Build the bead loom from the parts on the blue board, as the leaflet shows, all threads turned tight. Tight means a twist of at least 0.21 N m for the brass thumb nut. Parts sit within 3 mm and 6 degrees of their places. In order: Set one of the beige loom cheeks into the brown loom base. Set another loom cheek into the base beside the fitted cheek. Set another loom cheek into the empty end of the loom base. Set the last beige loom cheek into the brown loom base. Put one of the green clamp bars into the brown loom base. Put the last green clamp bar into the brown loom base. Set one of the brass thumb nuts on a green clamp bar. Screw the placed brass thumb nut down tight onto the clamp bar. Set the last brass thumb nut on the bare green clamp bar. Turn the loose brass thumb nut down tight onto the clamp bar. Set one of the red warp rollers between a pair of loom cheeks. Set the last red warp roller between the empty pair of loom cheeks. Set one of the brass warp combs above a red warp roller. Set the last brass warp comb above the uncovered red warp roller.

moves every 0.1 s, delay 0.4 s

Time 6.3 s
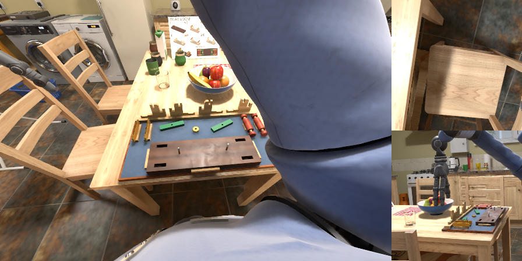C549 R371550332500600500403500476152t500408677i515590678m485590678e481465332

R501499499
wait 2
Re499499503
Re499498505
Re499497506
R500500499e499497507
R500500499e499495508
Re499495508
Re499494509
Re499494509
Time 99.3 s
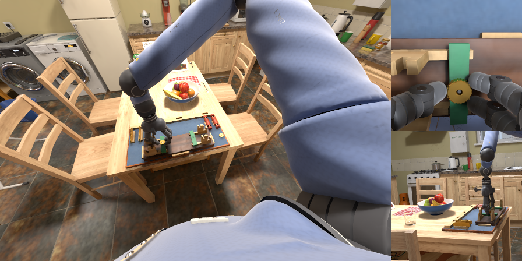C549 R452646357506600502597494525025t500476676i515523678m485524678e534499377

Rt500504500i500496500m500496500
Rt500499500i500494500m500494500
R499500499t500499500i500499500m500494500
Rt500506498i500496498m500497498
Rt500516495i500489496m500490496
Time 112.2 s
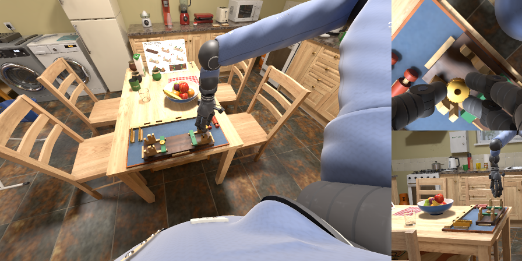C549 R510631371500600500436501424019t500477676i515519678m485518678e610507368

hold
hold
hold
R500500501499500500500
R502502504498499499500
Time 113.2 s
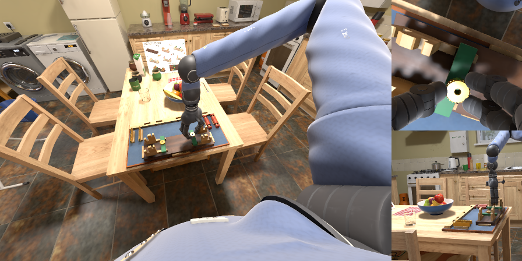C549 R495641368500600499415500447019t500477676i515519678m485518678e593514377

R499503499500502500500
R499501499500509500500
R499499499500517500500e503503500
R499500499500520500500
R499500499500519500500
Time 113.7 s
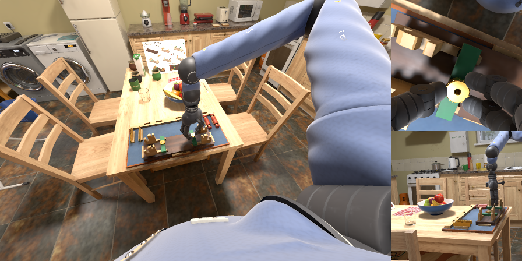C549 R495644368501600499415500447019t500477676i515519678m485518678e593515378

R499499499500512500500
R499499499500505500500
hold
hold
Rt500506498i500497498m500497499
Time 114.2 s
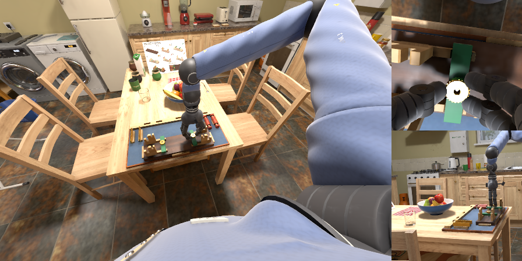C549 R495644368500600498404500472019t500477676i515518678m485517678e593517378

Rt500502500i500499500m500499500
Rt500499500i500501500m500501500
Rt500498500i500502500m500502500
Rt500497500i500504500m500504500
Rt500496500i500505500m500505500
Rt500488500i500514500m500514500
Rt500481500i500520500m500521500
Rt500477500i500525500m500526500
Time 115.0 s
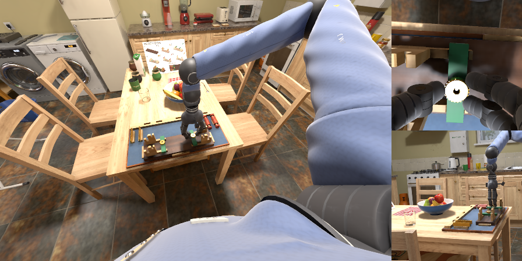C549 R495644368500600498403500476023t500474677i515520678m485519678e594517378

Rt500485500
hold
Ri500504500
R499499498
R493500497501500500500
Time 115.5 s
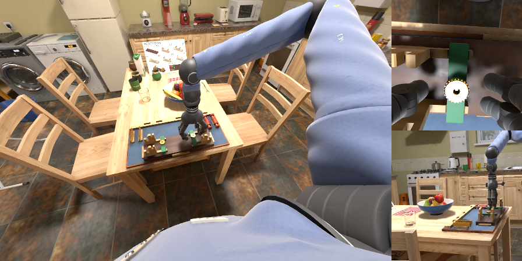C549 R495644368500600498403500476069t500452677i515544678m485544678e594517378

R486501495
R480500494501499500500e481500505
R479500492e480499505
R486499487501500500500
R493499482
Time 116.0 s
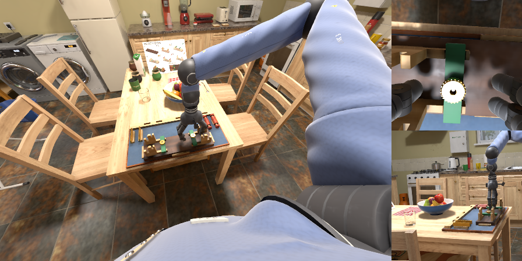C549 R493645368500600499403500476079t500448677i515550678m485550678e592517378

R493499481t500506500
R488498485500500501500t500508500
R484498493
R483499501t500508499
R485499510t500507499
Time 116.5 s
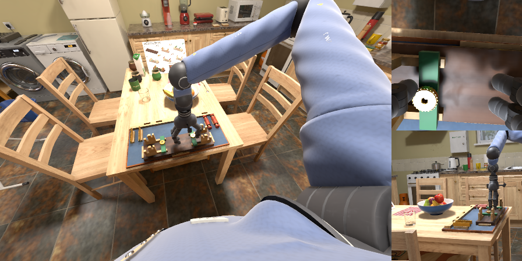C549 R486645362500600500403500476085t500443677i515550678m485550678e583517381

R487499516e495499501
R493499521t500499500
R499498521t500496501
R506499518t500493501
R512499513t500491501
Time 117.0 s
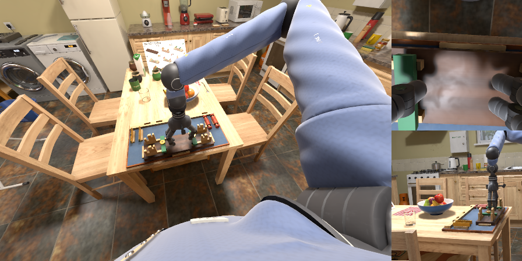C549 R479645362500600500403500477073t500455676i515550678m485550678e577518383

R516499505t500490501
R517499497t500489501
R515499488t500491501
R512499481t500494500e510499497
R506498478
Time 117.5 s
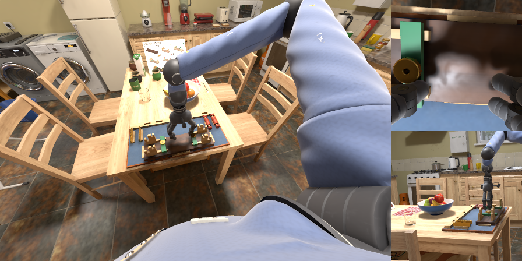C549 R481645370500600500403500475074t500454676i515550678m485550678e579517382

R500498478t500503500
R493499481t500505500
R488499486t500507500
R485499494t500507500
R483499501t500509500
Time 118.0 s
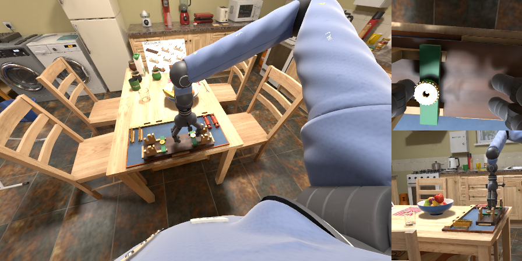C549 R487645364500600500403500475087t500440677i515550678m485550678e584516380

R485498509t500509500
R487498517t500507500
R492499523e501499500
R499499522t500497500
R507499517t500494500
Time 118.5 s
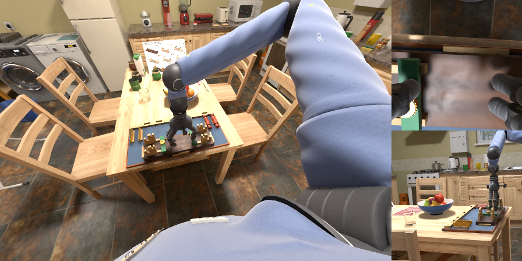C549 R481645360500600500403500476080t500448677i515550678m485550678e577517382

R512499512t500492500
R515498504t500490500
R517499497t500488500
R516499488t500488501
R513499481t500491500
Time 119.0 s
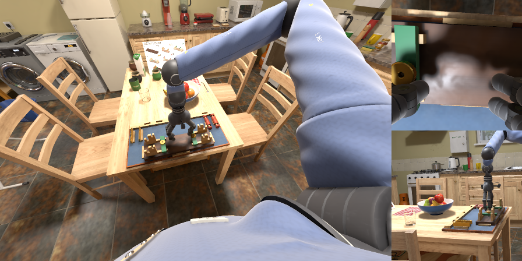C549 R480645369500600500403500476071t500457676i515550678m485550678e578517382

R507498477t500498500e505500499
R500498478t500502500e498499500
R493499482t500505501
R489500487t500506501
R485499494t500507500
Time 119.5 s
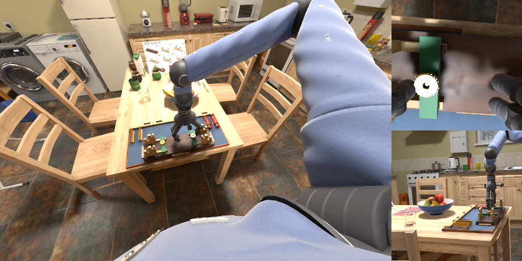C549 R487645366499600500403500475087t500440676i515550678m485550678e584517380

R483498500t500509500
R484498509t500509500
R487499517t500508500
R493499523e502501500
R500499523t500498500e506498498
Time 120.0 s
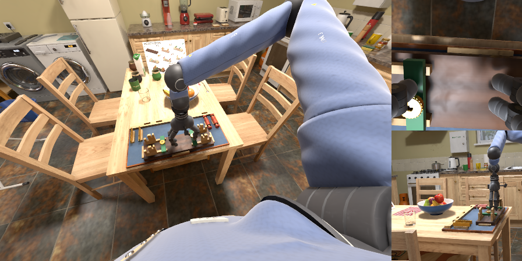C549 R482645359500600500403500476085t500443677i515550678m485550678e579517382

R506499518t500494500
R511499512t500492500
R515498504t500491500
R517498497t500489501
R517499489t500488501
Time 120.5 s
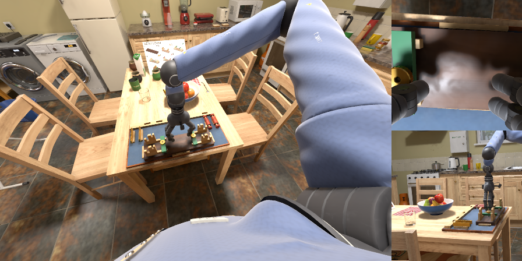C549 R479645368500600500403500476072t500456676i515550678m485550678e576517382

R514499481t500489500
R507499476t500497500
R500499477t500502500
R494499481t500505500e492500502
R489499487t500506500e487498502
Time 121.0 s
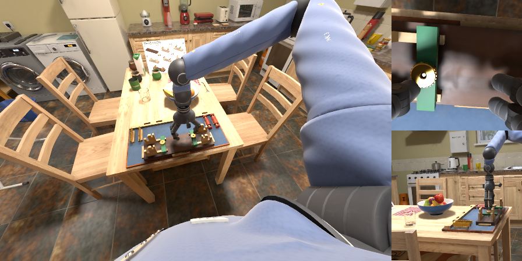C549 R486645368499600500403500474085t500443677i515550678m485550678e584517380

R485499494t500507500
R483499501t500508500
R485499510t500509500
R487499517
R492499523t500503500
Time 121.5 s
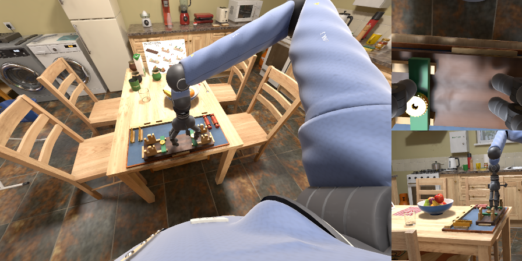C549 R484645359500600500403500476086t500441676i515550678m485550678e581516381

R499500523t500497500
R507499518t500495501
R512498512t500493501
R516498504t500491501e517498496
R517499497t500490501
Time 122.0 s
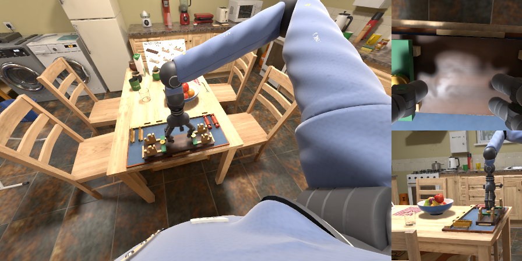C549 R478645366500600499403500477073t500455676i515550678m485550678e576517382

R517499489t500488500
R515499483t500490500
R512499486
R509499495t500502500
R505500500t500504500
